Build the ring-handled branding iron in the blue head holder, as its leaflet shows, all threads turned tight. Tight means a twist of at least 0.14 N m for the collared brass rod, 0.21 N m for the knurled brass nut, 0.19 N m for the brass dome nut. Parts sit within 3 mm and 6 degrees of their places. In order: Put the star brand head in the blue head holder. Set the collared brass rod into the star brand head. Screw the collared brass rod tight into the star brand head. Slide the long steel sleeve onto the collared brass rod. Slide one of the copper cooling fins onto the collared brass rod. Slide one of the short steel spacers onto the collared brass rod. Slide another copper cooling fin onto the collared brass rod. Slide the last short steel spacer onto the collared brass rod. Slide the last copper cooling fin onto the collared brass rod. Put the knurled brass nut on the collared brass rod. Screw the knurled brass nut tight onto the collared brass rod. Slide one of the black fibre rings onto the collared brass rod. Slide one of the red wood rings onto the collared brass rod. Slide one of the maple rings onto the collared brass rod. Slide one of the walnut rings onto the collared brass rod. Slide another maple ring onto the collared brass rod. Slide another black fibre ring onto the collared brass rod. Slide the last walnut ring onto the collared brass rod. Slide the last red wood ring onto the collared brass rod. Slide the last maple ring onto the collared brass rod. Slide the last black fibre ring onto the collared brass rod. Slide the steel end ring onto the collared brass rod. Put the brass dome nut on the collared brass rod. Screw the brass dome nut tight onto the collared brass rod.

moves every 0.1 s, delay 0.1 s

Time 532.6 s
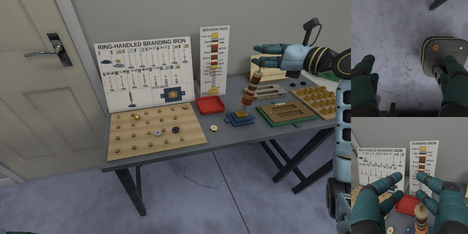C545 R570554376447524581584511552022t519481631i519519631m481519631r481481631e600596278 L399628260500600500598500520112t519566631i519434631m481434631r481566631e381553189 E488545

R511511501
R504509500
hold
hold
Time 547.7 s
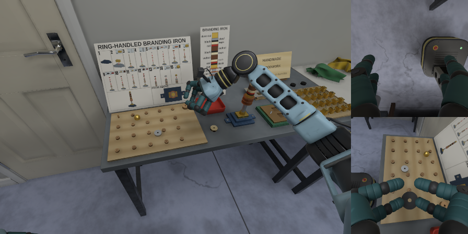C545 R510592358425567499487487598013t519485609i519514609m481517610r481483610e595577298 L399627260500600500598500520112t519566631i519434631m481434631r481566631e381553188 E488545

R548461516496534506500r500509494
R548461516496533506500e531477475
R548461516496533506500m500490493e528474476
R549461516497533506500r500510494e524475477
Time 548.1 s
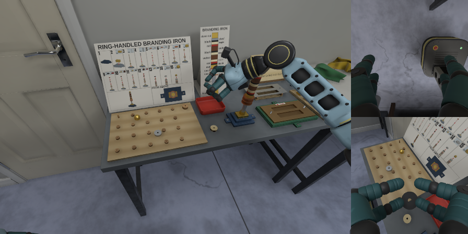C545 R528577365427561530532493594013t519485609i519514609m481517610r481483610e607571289 L399628260500600500598500520112t519566631i519434631m481434631r481566631e381553189 E488545

R549462516497534506500
R547463515497534506500m500489492r500510493
R545465514497533506500
R542471513497528505500r500511493
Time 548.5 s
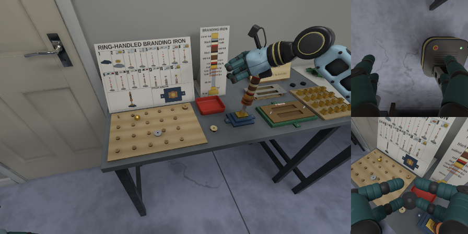C545 R545564372439558554567500575013t519485609i519514609m481517610r481483610e614563282 L399628260500600500598500520112t519566631i519434631m481434631r481566631e381553189 E488545

R540478512498520503500m500488492
R538487512499512502500
R537494512m500488491r500512492
R534500511m500487491
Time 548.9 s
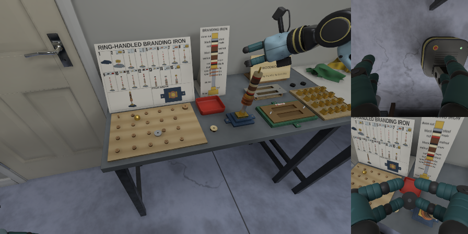C545 R558557376452558566583505556013t519485609i519514609m481517610r481483610e616559279 L399628261500600500598500520112t519566631i519434631m481434631r481566631e381553189 E488545

R531504509
R523508506
R514511503m500487490r500513491
R506510501m500486490
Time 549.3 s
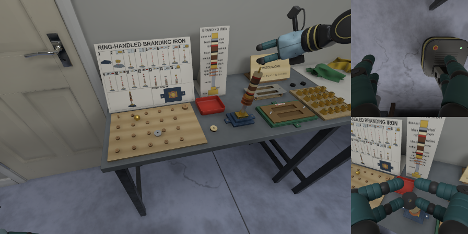C545 R570557380453557568584506553013t519485609i519514609m481517610r481483610e617559277 L399628260500600500598500520112t519566631i519434631m481434631r481566631e381553189 E488545

hold
Rm500486489r500514490
Rm500485489
hold
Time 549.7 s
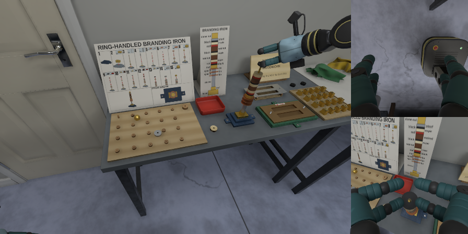C545 R572560381454557568585506553013t519485609i519514609m481517610r481483610e618559276 L399628260500600500598500520112t519566631i519434631m481434631r481566631e381553189 E488545

Rr500515490
Rm500485488
Rm500484488
Rr500516489
R499500499
Rm500484487
Rm500483487r500516488
Rr500517488
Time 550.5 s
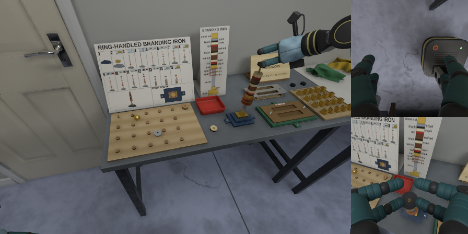C545 R571560381454557568585506553013t519485609i519514609m481517610r481483610e618559276 L399628260500600500598500520112t519566631i519434631m481434631r481566631e381553189 E488545

R500499498
Rm500483486r500517487
Rm500482486
R500500498
R499501498r500518486
Rm500482485
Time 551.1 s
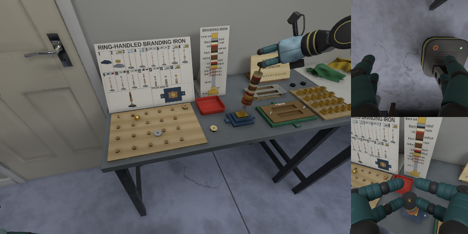C545 R571560380454557568585506553013t519485609i519514609m481517610r481483610e618559276 L399628260500600500598500520112t519566631i519434631m481434631r481566631e381553189 E488545

hold
Rm500481484r500519485
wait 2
Rr500519484
R501500499r500520484
R501503499m500480483
R501505499
R500504499r500520483
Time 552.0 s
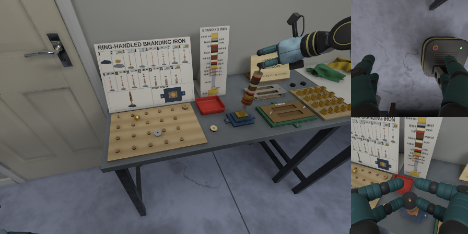C545 R571561380454557568585506553013t519485609i519514609m481517610r481483610e618558276 L399628260500600500598500520112t519566631i519434631m481434631r481566631e381553189 E488545

hold
Rm500479482r500521482
hold
hold
R500505499m500479481
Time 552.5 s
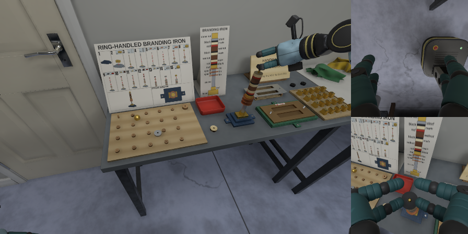C545 R571562380454557568585506553013t519485609i519514609m481517610r481483610e618558275 L399628260500600500598500520112t519566631i519434631m481434631r481566631e381553189 E488545

R500510499r500521481
R500513499m500478481r500522481
R500512499
R500508499m500478480r500522480
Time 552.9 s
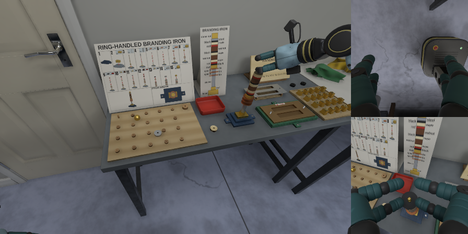C545 R571565380454557568585506553013t519485609i519514609m481517610r481483610e619558274 L399628261500600500598500520112t519566631i519434631m481434631r481566631e381553189 E488545

hold
hold
Rm500477479r500523479
hold
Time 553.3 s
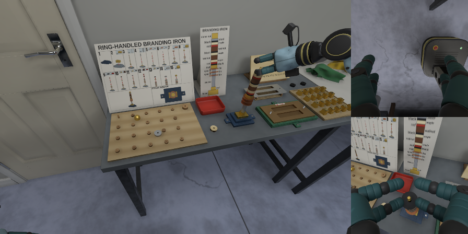C545 R571566380454557568585506553013t519485609i519514609m481517610r481483610e619558274 L399628261500600500598500520112t519566631i519434631m481434631r481566631e381553189 E488545

hold
Rt500499502i500502502m500500501r500501501
Rt500490512i500511512m500509511r500491511
Rt500473521i500529522m500527521r500473521
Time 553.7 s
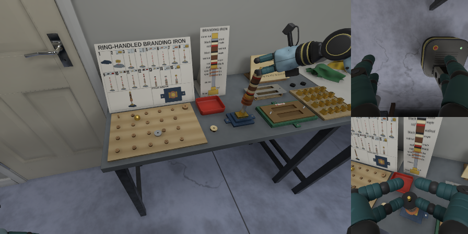C545 R571567380454557568585506553015t519484610i519515610m481517610r481483611e619558274 L399628261500600500598500520112t519566631i519434631m481434631r481566631e381553189 E488545

Rt500457519i500541520m500541520r500459519
Rt500463510i500537511m500537512r500463511
Ri500527502m500528502r500473502
Rt500490499
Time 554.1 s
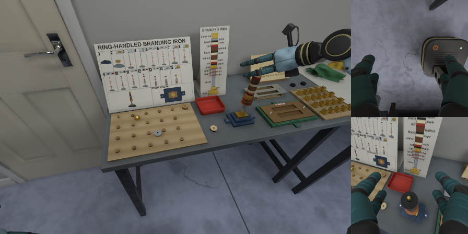C545 R571567380454557568585506553091t519444632i519552632m481551632r481448632e619558274 L399628261500600500598500520112t519566631i519434631m481434631r481566631e381553189 E488545

Ri500507499m500507499
hold
R503499495t500511500i500489500m500488500r500511500
R509497486t500512500i500487500r500512500
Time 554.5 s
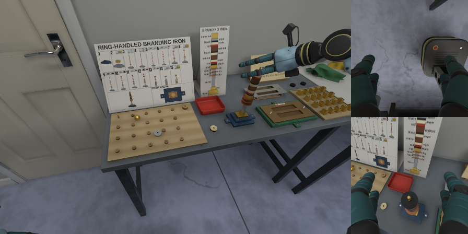C545 R571567380454557568585506553112t519435631i519566631m481566631r481435631e619558274 L399628260500600500598500520112t519566631i519434631m481434631r481566631e381553189 E488545

R512495474t500511500i500488500m500489500r500511500
R511493463t500510499i500489499m500490499r500511499e512455456
R499493456t500511500i500489500m500489500r500511500
R479494455t500511500i500488500m500489500r500511500
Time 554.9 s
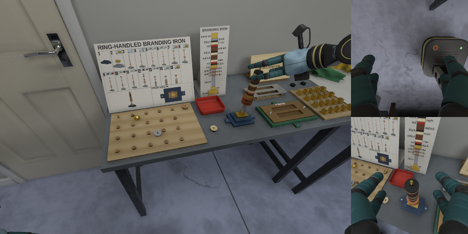C545 R574565372454557568585505553083t519451631i519550631m481551631r481450631e622549264 L399628260500600500598500520112t519566631i519434631m481434631r481566631e381553189 E488545

R460497459500496501500t500512500i500488500m500488500r500512500
R449504465501488502500t500511500i500488500m500489500r500512500
R444511471502480504500t500512500i500488500m500489500r500512500
R442516474503474505500t500506500i500489500m500488500r500511500
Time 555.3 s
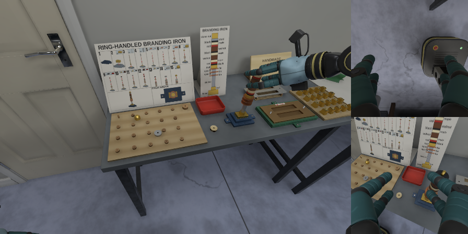C545 R564564360451556567583505556058t519463631i519538631m481539631r481462631e623538254 L399628261500600500598500520112t519566631i519434631m481434631r481566631e381553189 E488545

R441519477503472506500t500505500i500495500m500495500r500505500
R439520479503472506500t500504500i500496500m500495500r500505500
R438522482503472506500t500506499i500493499m500493499r500507499
R437523486504472506500t500502500i500498500m500497500r500502500
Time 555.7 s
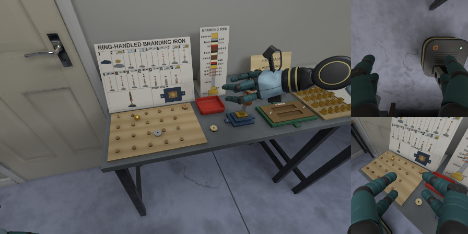C545 R544570352430551551562507578042t519471631i519529631m481530631r481470631e623545260 L399628261500600500598500520112t519566631i519434631m481434631r481566631e381553189 E488545

R437525492504472506500
R437526497504473506500r500499500
R438528502503474505500
R439529506503475505500
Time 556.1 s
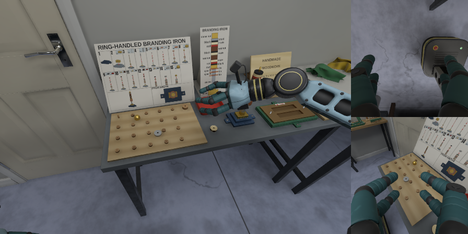C545 R520580348413543524530507595037t519473631i519526631m481527631r481473631e618561275 L399628261500600500598500520112t519566631i519434631m481434631r481566631e381553189 E488545

R439529509504476505500
R440530511504477505500
R442531512504477505500
R447533511504477504500
